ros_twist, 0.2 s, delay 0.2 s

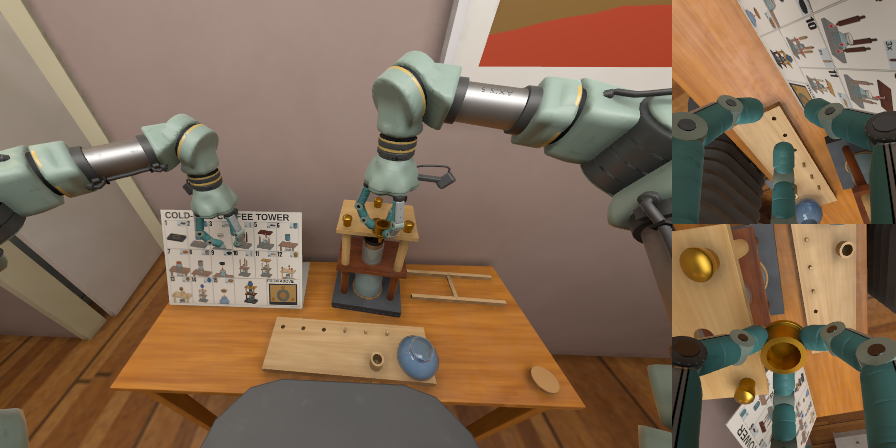R 475 -76 356, 0 1 -100, -72 70 1, 28, tips 0 -22 146, 19 11 145, -19 11 145. L 517 288 269, -1 -1 -100, 100 1 -1, 36, tips 0 26 146, 23 -13 147, -22 -13 147. Base. Camera 113 5 645, 78 3 -62, 4 -100 0

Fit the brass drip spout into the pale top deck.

right_twist: {linear: {x: 0.112, y: -0.004, z: -0.032}, angular: {x: 0.00, y: 0.00, z: 0.00}}
right_gripper: {position: 0.013}
right_thumb: {thumb_x: 0.000, thumb_y: 0.000, thumb_z: 0.000}
right_index: {index_x: 0.000, index_y: 0.000, index_z: 0.000}
right_middle: {middle_x: 0.000, middle_y: 0.000, middle_z: 0.000}
left_twist: {linear: {x: 0.000, y: 0.000, z: 0.000}, angular: {x: 0.00, y: 0.00, z: 0.00}}
left_gripper: {position: 0.036}
left_thumb: {thumb_x: 0.000, thumb_y: 0.000, thumb_z: 0.000}
left_index: {index_x: 0.000, index_y: 0.000, index_z: 0.000}
left_middle: {middle_x: 0.000, middle_y: 0.000, middle_z: 0.000}
cmd_vel: {linear: {x: 0.000, y: 0.000}, angular: {z: 0.00}}
